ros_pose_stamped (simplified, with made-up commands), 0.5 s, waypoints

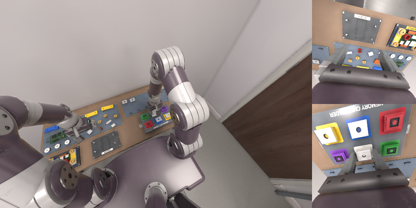R 359 -189 53, 0 0 -100, 0 100 0, 50. L 333 219 164, 0 0 -100, 0 100 0, 94. Base. Camera 5 -30 744, 49 -24 -84, -43 -90 0
right_pose: {position: {x: 0.3590, y: -0.1886, z: 0.0531}, orientation: {x: -0.002, y: 1.000, z: 0.001, w: 0.002}}
right_gripper: {position: 0.0502}
left_pose: {position: {x: 0.3326, y: 0.2190, z: 0.1641}, orientation: {x: 0.000, y: 1.000, z: 0.002, w: 0.001}}
left_gripper: {position: 0.0940}
base: {forward: 0.0000, left: 0.0000, turn_left: 0.000}

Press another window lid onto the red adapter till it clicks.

right_pose: {position: {x: 0.3867, y: -0.1733, z: 0.0743}, orientation: {x: -0.002, y: 1.000, z: 0.001, w: 0.002}}
left_pose: {position: {x: 0.3321, y: 0.2189, z: 0.1641}, orientation: {x: 0.000, y: 1.000, z: 0.002, w: 0.001}}
